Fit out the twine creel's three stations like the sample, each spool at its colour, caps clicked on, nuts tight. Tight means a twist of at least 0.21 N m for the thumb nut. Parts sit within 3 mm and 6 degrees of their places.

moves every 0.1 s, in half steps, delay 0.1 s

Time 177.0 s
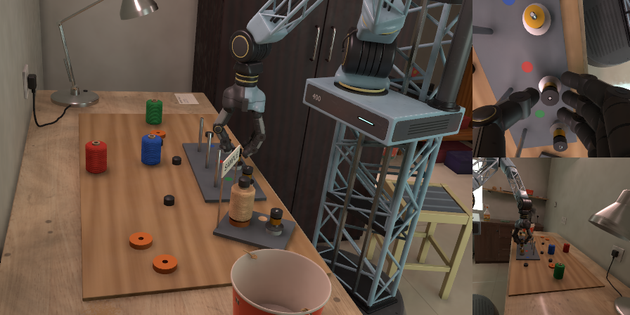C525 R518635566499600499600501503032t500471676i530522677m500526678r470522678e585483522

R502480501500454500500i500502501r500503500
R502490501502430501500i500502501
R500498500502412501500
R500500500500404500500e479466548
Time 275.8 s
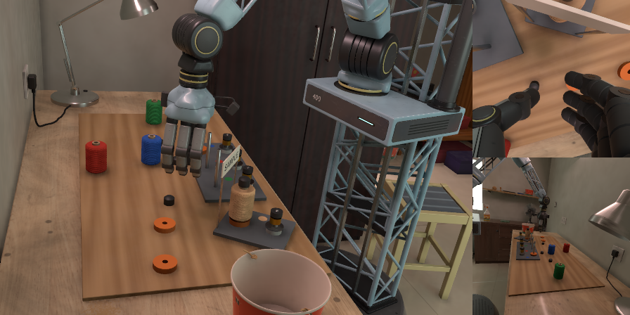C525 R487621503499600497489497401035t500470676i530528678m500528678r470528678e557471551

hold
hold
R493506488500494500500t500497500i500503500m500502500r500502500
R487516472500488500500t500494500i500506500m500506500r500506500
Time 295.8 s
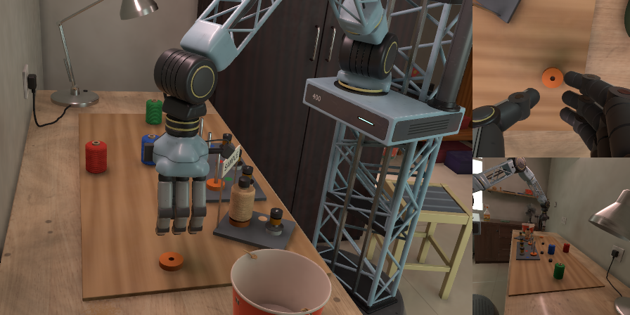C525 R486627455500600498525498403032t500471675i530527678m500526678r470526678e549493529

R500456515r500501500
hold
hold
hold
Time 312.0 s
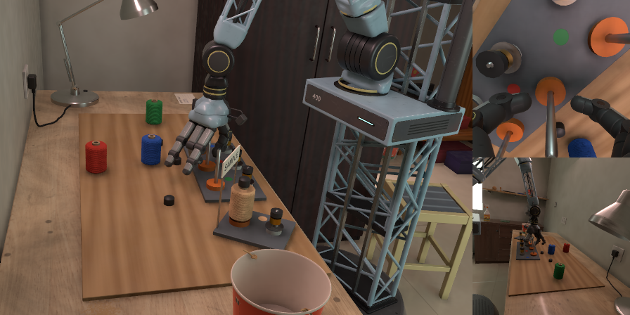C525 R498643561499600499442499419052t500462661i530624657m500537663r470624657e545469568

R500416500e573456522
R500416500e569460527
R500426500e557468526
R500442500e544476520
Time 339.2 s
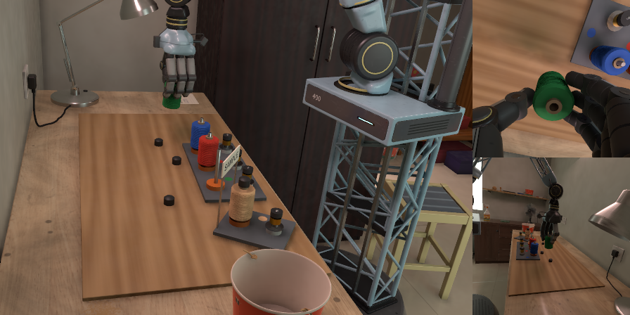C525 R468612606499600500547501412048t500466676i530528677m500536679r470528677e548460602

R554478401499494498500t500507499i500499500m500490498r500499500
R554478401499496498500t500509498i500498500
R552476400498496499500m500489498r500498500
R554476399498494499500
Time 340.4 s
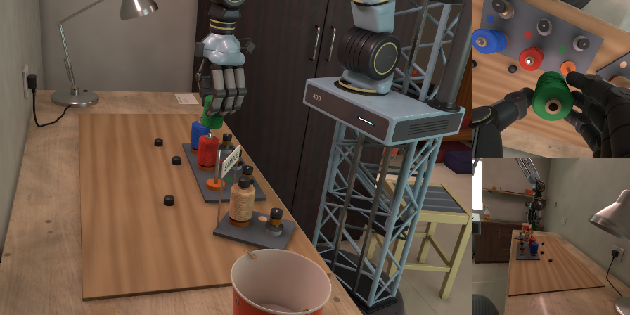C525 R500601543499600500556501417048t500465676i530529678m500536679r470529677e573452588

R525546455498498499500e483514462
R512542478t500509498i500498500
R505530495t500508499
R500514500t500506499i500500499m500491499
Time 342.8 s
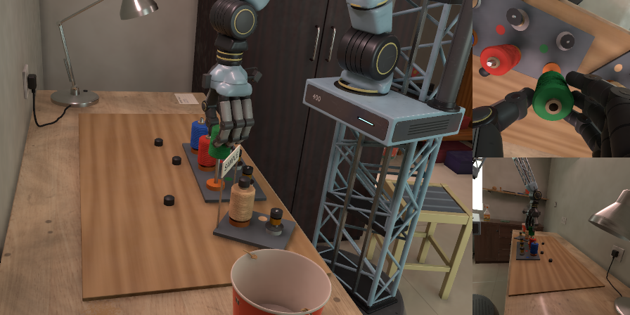C525 R505617534500600500557500418047t500466676i530528678m500536679r470528677e565457578

R502554501t500507499m500491499
R502556501
R504552501t500506499i500501500m500492499r500501500
R504544501t500506499
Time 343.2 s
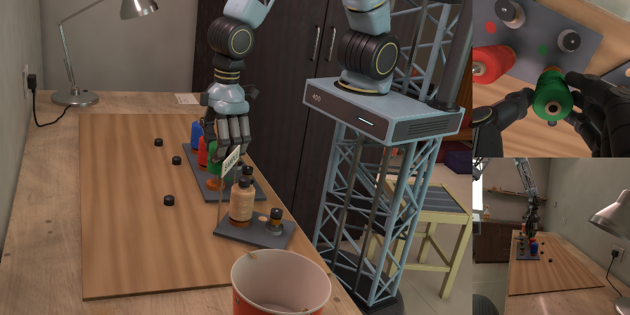C525 R504629534500600500557500418047t500465676i530527677m500536679r470527677e556463571

R504530501t500505499m500493499r500502500
R504518501t500503499m500495499r500501500
R504510501t500501500m500498500r500499500
R504506501t500500499m500501500r500499500
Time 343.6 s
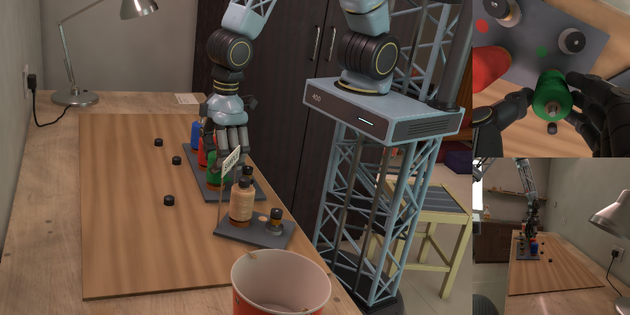C525 R505634534500600499557500418048t500464676i530528677m500536679r470529677e553465569

Rt500499500r500500499
Ri500501500m500501500r500501500
Rt500499500i500502500m500501500r500502500
R500500500t500497500i500504500m500503500r500504501
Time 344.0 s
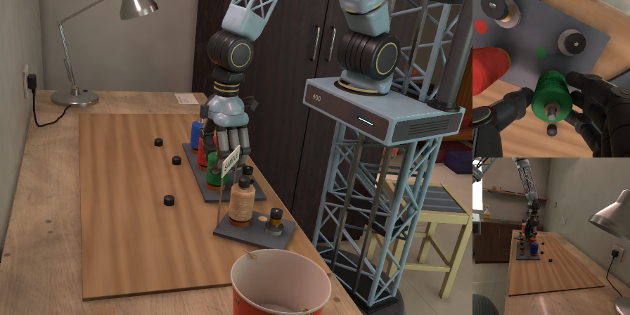C525 R505634534500600500557500418051t500463676i530529677m500537679r470529677e553465569

Rt500493500i500509501m500506500r500510501
Ri500510501r500510501
Rt500497500m500502499
Ri500504500m500499499r500504500
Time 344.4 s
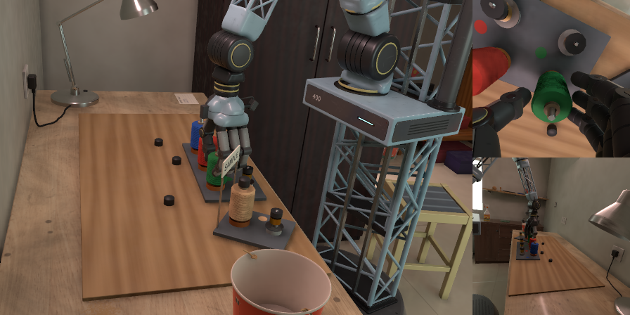C525 R505634534500600500557500418062t500458676i530538678m500542679r470538678e553465569

R500498500
R500494500
R500482500m500499500
R500466500
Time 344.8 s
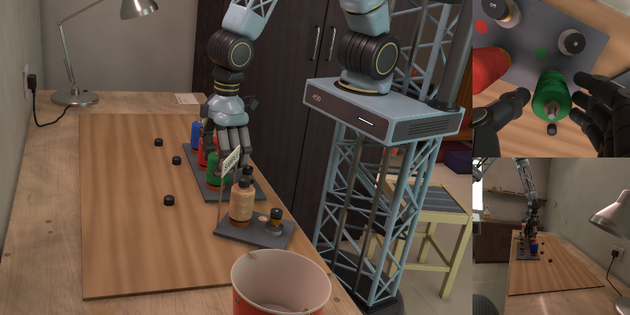C525 R505633534500600500557500418060t500458676i530540678m500541678r470540678e553465569

R499448502
R499434502t500501500i500499500r500499500
R491444494t500505500i500495500m500496500r500496500
R478466482500504500500t500508500i500492500m500493500r500492500
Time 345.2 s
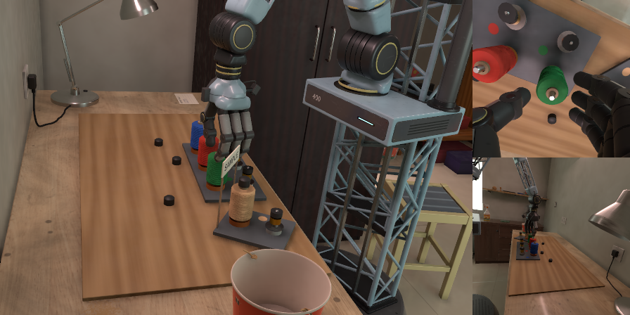C525 R505622535499600499557500418059t500458676i530539678m500540678r470540678e560460574

R456494463501510498500t500511500i500490500m500490500r500490500
R435514447501518498500t500506500i500495500m500490500r500495500e462534450
R424530436500524500500t500506500i500495500m500495500r500495500e449546435
R423540432500528500500t500501500i500499500m500501500r500499500
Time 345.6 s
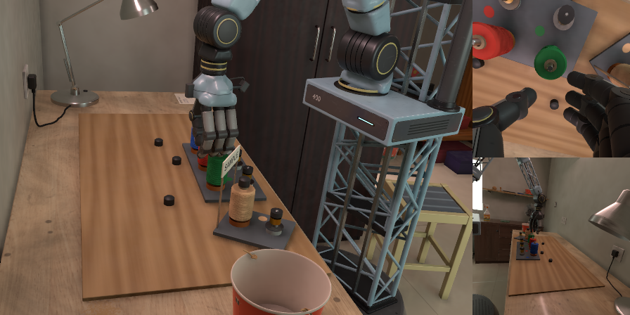C525 R492622525500600500547500412039t500467676i530530678m500529678r470531678e554465567

R427552439500528500500t500504499i500497500m500500499r500497500
R435562449499526502500t500502500m500498500
R454568463499522502500t500503499m500498500r500499500
R473564476499516502500t500501500m500501501
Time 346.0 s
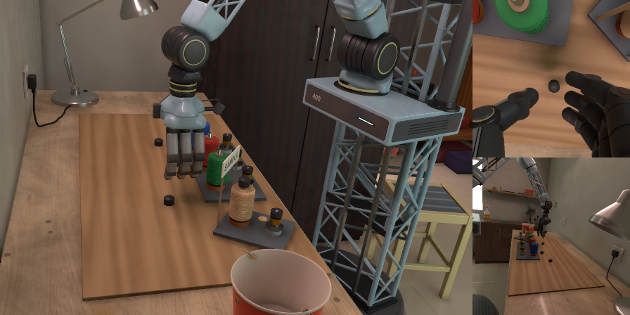C525 R479634514501600501530500405036t500470676i530528678m500529678r470528678e543477555

R486552490498510501500m500498500r500499500
R495536497t500503500i500498500m500499500r500498500
R500520500499502502500t500500501i500499500m500499500r500499500
Rt500500501i500500499m500499500
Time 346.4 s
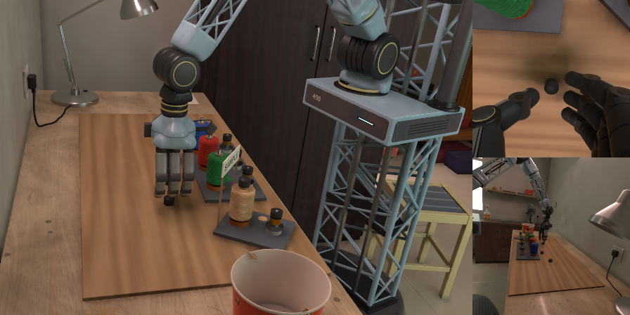C525 R477643513500600500525500403033t500472676i530526678m500528678r470527678e538483551

Rt500499500i500501500
hold
hold
R499506502
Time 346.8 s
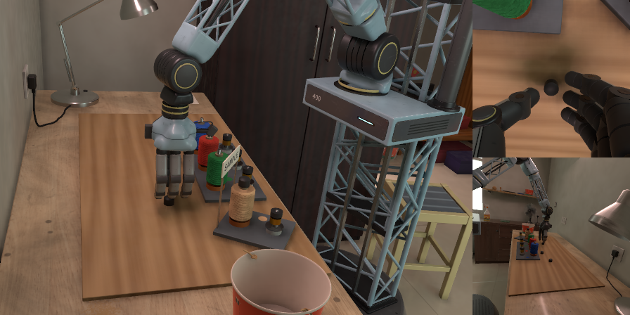C525 R478643513500600500525500403033t500471676i530527678m500527678r470527678e538483551

R498516501
R498526501
R500530500
R502524501
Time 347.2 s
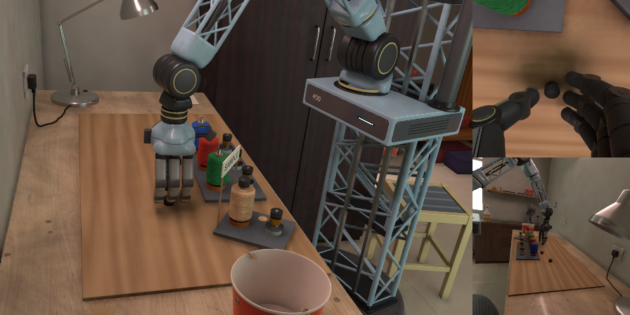C525 R477647513500600500525500403033t500471676i530527678m500527678r470527678e536485550

R502516501t500501500i500499500r500499500
R499508502t500504500i500496500m500496500r500496500
R500506500t500505500i500495500m500495500r500495500
R500502500t500505500i500495500m500495500r500495500
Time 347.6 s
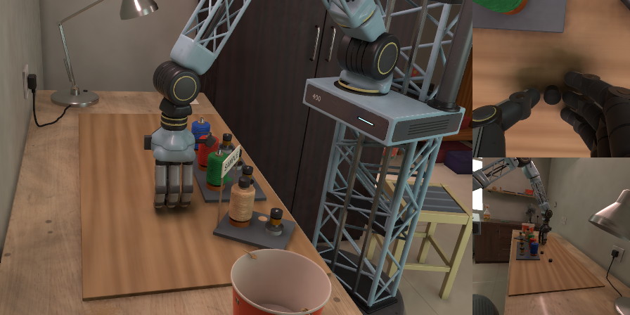C525 R477650513500600500525500403028t500473676i530524678m500525678r470524678e535487549

Rt500505500i500495500m500495500r500495500
Rt500505500i500495500m500495500r500495500
Rt500501500i500499500m500499500r500500499
Rt500503498i500500499m500498498r500500499
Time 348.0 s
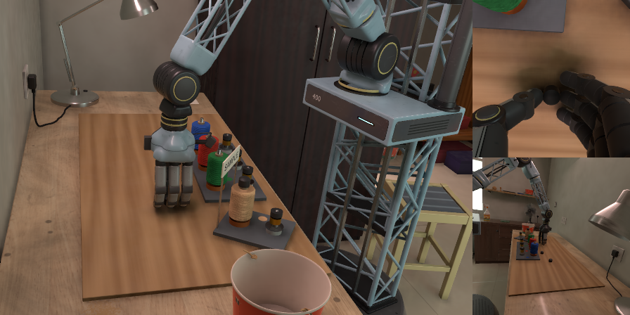C525 R477650513500600500525500403023t500476676i530519678m500522679r470519678e535487549

Rt500505498i500500499m500497498r500500499
hold
R500490500t500505499i500498500m500495499r500498500
R500474500t500504499
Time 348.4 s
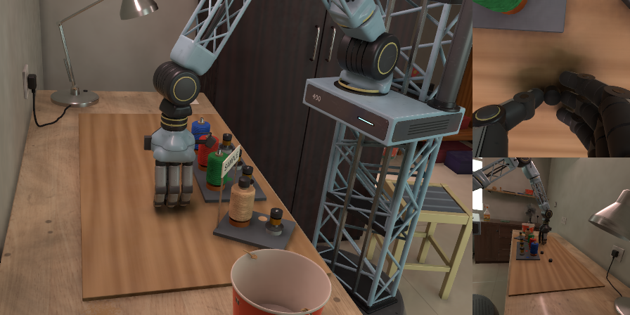C525 R477650513500600500525500403022t500478675i530520677m500523678r470520677e535487549

R503448503m500494499
R508424508
R522408518m500493498e554440537
R535406530e563434544
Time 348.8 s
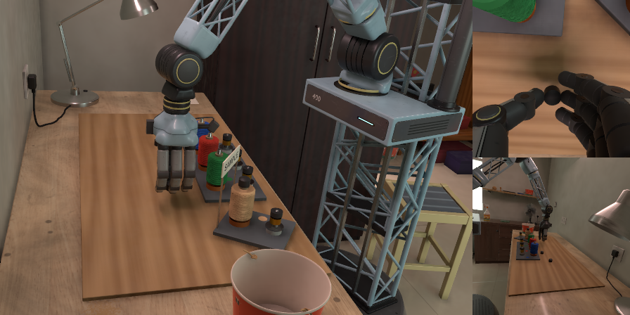C525 R479635515500600500525500403022t500478675i530518677m500523678r470518677e543477555

R553418543e565434551
R562432554e566438555
R571448559501500498500e564446555
R573460559e561452552
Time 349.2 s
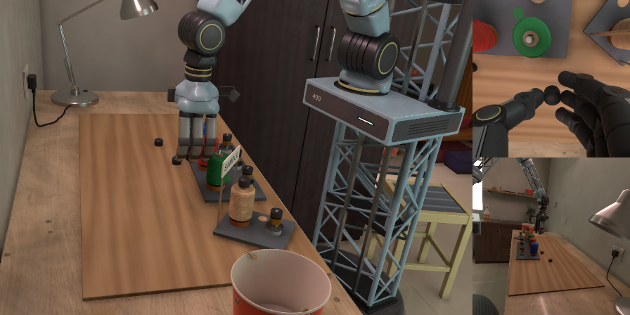C525 R492620524499600500525500403022t500478675i530518677m500523678r470518677e557464566

R565474553
R554488546
R537502531
R520512518
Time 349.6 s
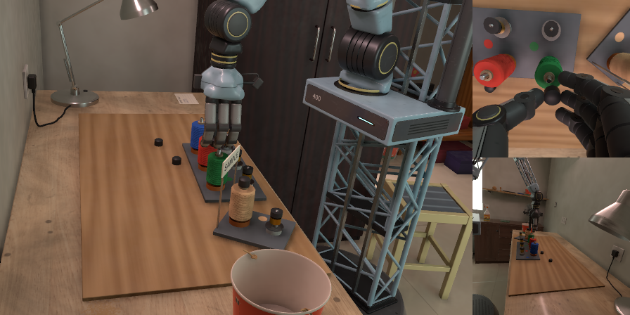C525 R503617533500600499525500403022t500478675i530518677m500523678r470518677e564459573

R507512506
hold
hold
hold
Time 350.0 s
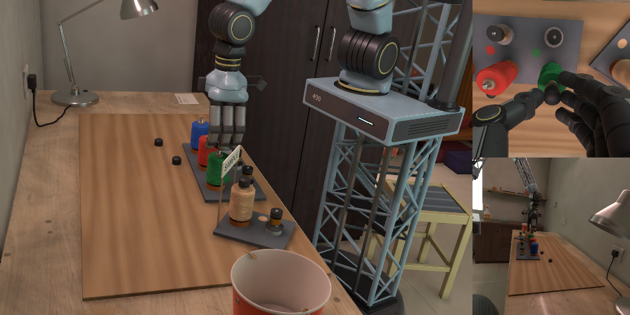C525 R504619534500600500525500403022t500478675i530518677m500523678r470518677e565458573

hold
R500504500
R500508500
R500510500
R500508500
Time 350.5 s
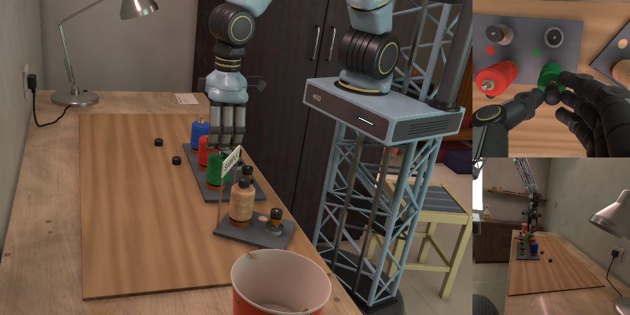C525 R504620534500600500525500403022t500478675i530518677m500523678r470518677e564459572

R501508502
R499508502
R500510500
R500508500
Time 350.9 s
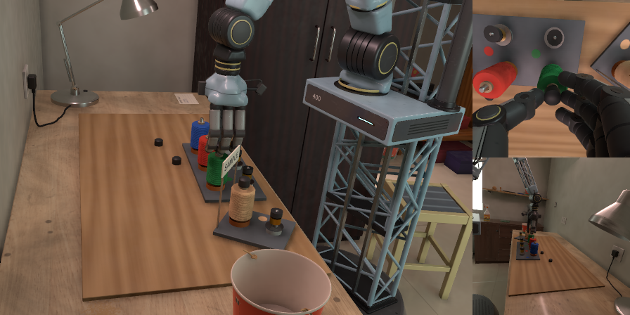C525 R504622534500600500525500403022t500478675i530518677m500523678r470518677e563460572

R500506500
hold
hold
R500502500
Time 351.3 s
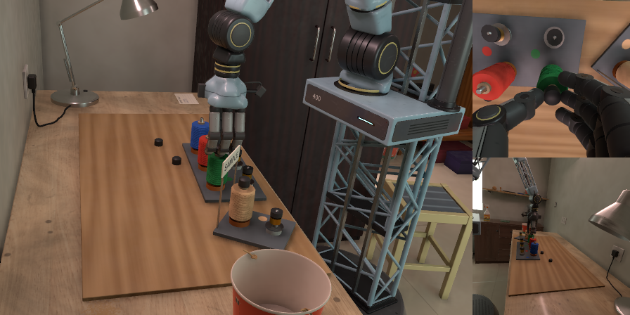C525 R504623534500600500525500403022t500478675i530518677m500523678r470518677e562460571

Rt500501500m500497499
Rt500499500m500501500
Ri500501500r500501500
Rt500499500m500501500
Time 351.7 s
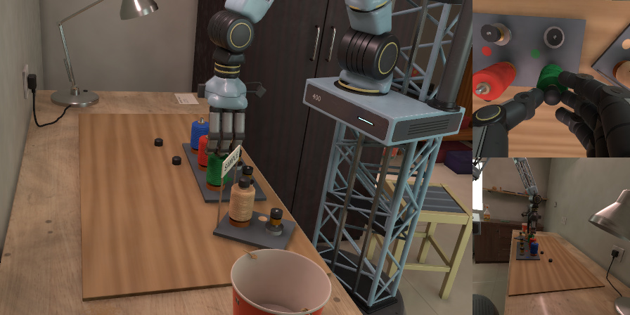C525 R504623534500600500525500403024t500477676i530518677m500524678r470518677e562460571

R500500500t500499500i500502500m500501500r500502500
R500496500t500498500i500503500m500502500r500503500
R500494500t500497500i500503500m500503500r500503500
R500486500i500504500m500502500r500503500
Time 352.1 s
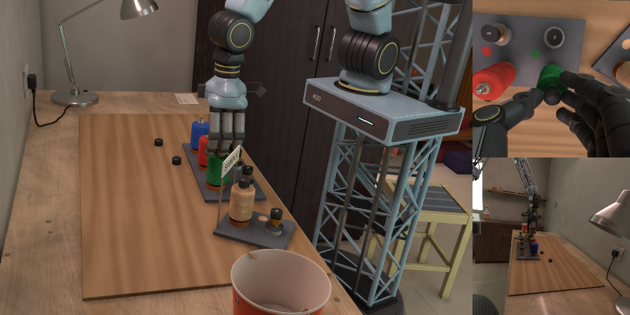C525 R504622534500600500525500403027t500476676i530520677m500526678r470520677e562460571

R500480500t500502500i500500501m500497500r500500501
R500478500t500505500i500497501m500494500r500497501
R502482499
R502490499t500505500i500495500m500494500r500495500
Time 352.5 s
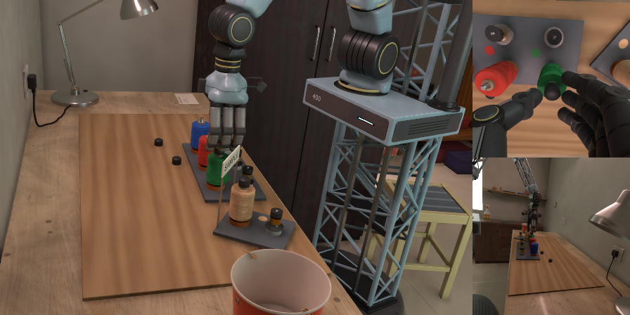C525 R504619534500600500525500403023t500477676i530521678m500523679r470521678e565458573

Rt500505500i500494500m500494500r500495500
R500498500i500494500m500494500r500495500
Rt500504500i500494500m500494500r500495500
Rt500504500i500494500m500494500r500495500
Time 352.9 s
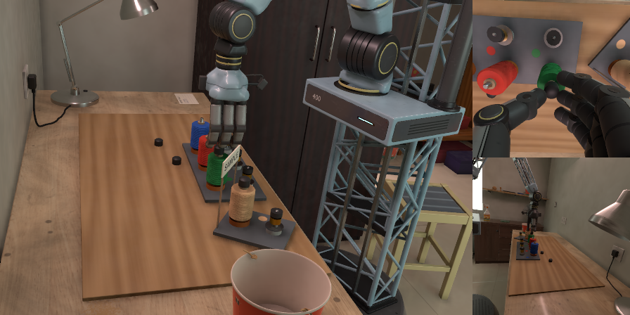C525 R505618534500600500525500403011t500482676i530514678m500517679r470515678e565458574

Rt500504500i500494500m500494500r500495500
Rt500504500i500495499m500494499r500495500
Rt500504500m500494499r500495500
R500502500t500504500i500498500
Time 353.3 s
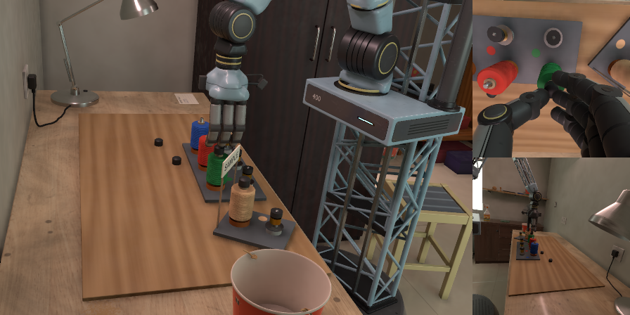C525 R505618534500600500525500403000t500486676i530508678m500510678r470509678e565458574

R500506500t500504500
R500510500t500506498i500497499m500496499r500497499
R499514502t500503498i500498499m500498499r500498499
R499518502t500503499m500498500
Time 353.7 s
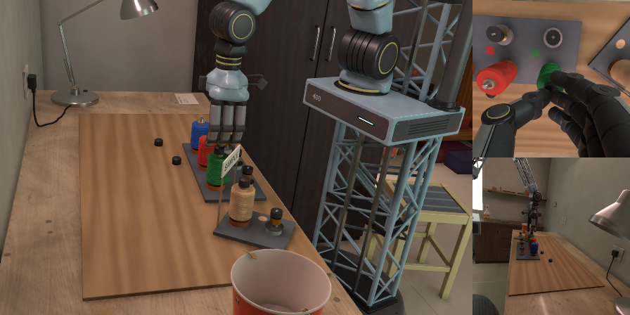C525 R505618534500600500525500403000t500489676i530506678m500508678r470506678e565458573

R499520502m500497500
R499520504t500502499m500498501
R499522504t500512495i500495498m500493499r500495498
Rt500508497i500496499m500495500r500497499
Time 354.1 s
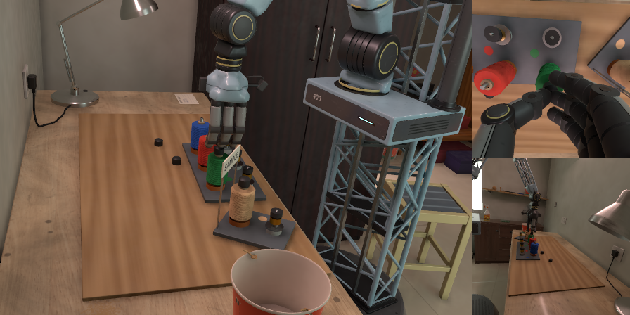C525 R505619534500600499525499403000t500488676i530505677m500507676r470504677e564458573

Rt500505498i500499500m500497501r500499500
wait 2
R499516504
R499510504r500501500
R499504504t500500499i500506501m500502501r500506501
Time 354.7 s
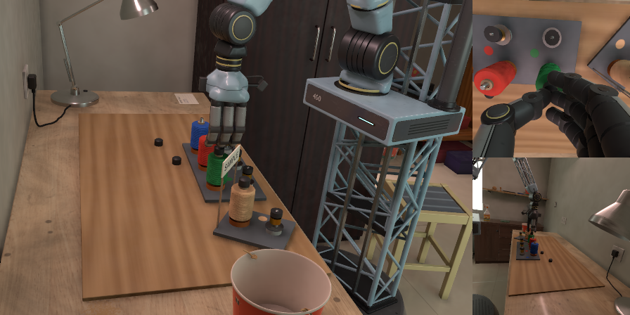C525 R505619534500600499525499403000t500489676i530503677m500507677r470503677e565458573

R499500504t500491500i500515501m500511501r500515501
R499500502t500485500i500518501m500512500r500518501
Ri500517501m500514501r500517501
Rm500511500
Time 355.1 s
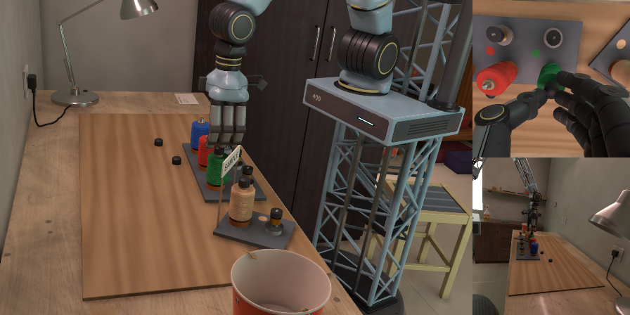C525 R505618534500600500525500403018t500478676i530520678m500518677r470520678e565458574

R500504500t500495500m500507501r500505500
R500508500
R500514500
R499516502
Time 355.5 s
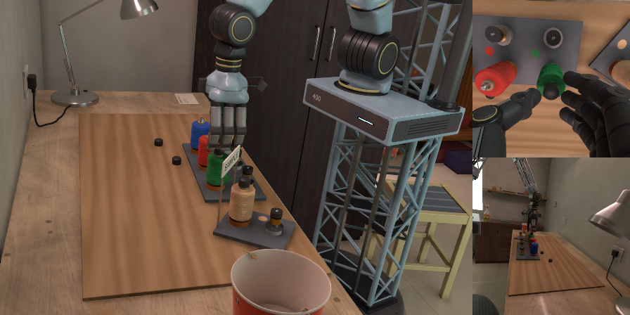C525 R505620534500600500525500403029t500473676i530525679m500525678r470525678e564459573

R499518502t500501500i500497500m500498500r500498500
R500514500t500504500i500494500m500495500r500495500
R500510500m500495500
Rt500504500m500495500r500495500
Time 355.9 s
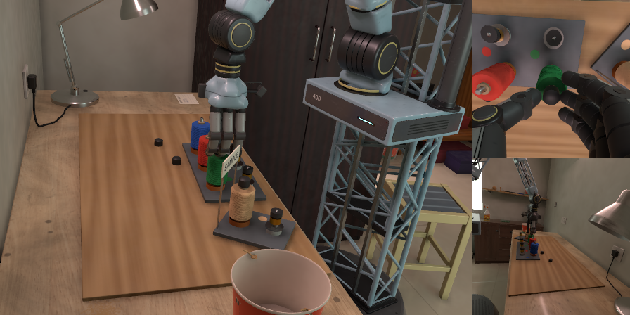C525 R505623534500600500525500403024t500475676i530521679m500522678r470521678e562460571

Rt500501500i500499499m500499499r500499500
Rt500502499i500498499m500497499r500499499
Rt500503499
Rt500504499i500498500m500496499r500499500
Rr500499500
R500500500
R500498500i500499500m500495499
R500496500
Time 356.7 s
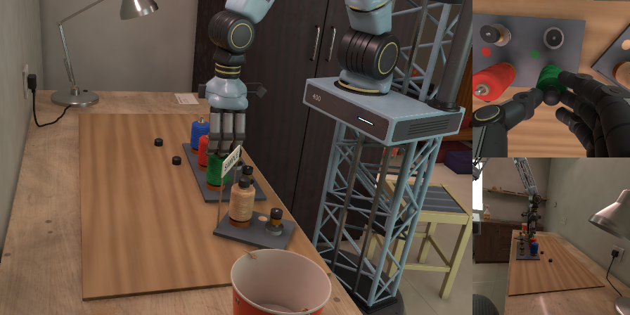C525 R505623534500600500525500403022t500477676i530517678m500522678r470518677e562460571

R500496500
R500496500
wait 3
Rt500502499m500497499
R500500500t500501500m500501500
Rt500499500i500501500r500501500
Rt500499500m500501500
Rt500498500i500502500m500501500r500502500
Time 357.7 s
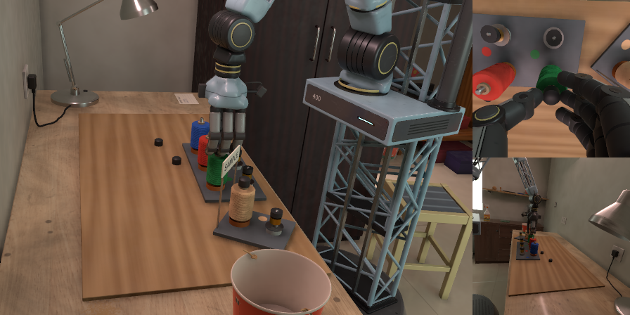C525 R505623534500600500525500403026t500475676i530518678m500524679r470520677e562460571

Rt500498500i500502500m500502500r500502500
Rt500497500i500504500m500503500r500504500
Ri500505500r500504500
Rt500499500i500506500m500501499r500504500
R500498500
R500492500m500499499
